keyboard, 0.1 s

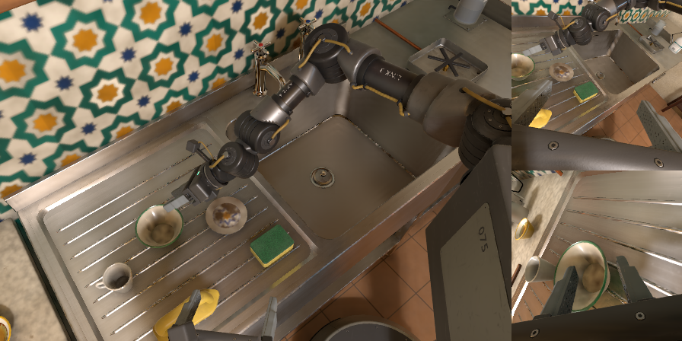R -204 871 496, -79 59 -15, 16 44 89, 50. L -34 621 174, 20 46 86, 98 -16 -14, 110. Camera 1851, 0 83 56, 100 0 0

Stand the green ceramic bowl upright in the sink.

R> a7 f10 s1
